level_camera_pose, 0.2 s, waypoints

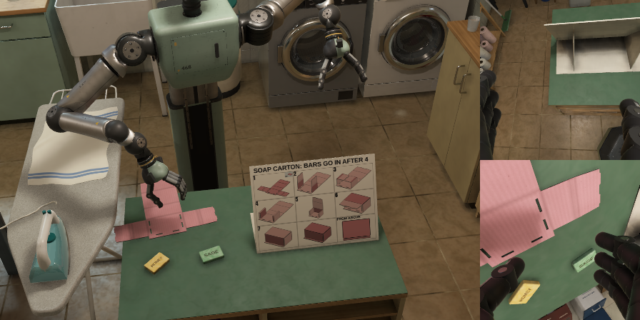R -299 1443 1471, 44 86 -26, 90 -43 8, 75, tips 0 -48 145, 23 45 146, 0 45 146, -23 45 146. L 308 1161 1739, 15 73 -66, -99 15 -6, 126, tips 0 76 145, 23 -74 147, 0 -74 147, -23 -74 147. Base. Camera 1561, -3 66 75, 100 4 0
R425861618544586474590457508075t500500500i500500500m500500500r500500500 L577790685515573434401515494126t500500500i500500500m500500500r500500500 B500500500

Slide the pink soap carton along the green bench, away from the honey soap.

R420867615528589465595478521076
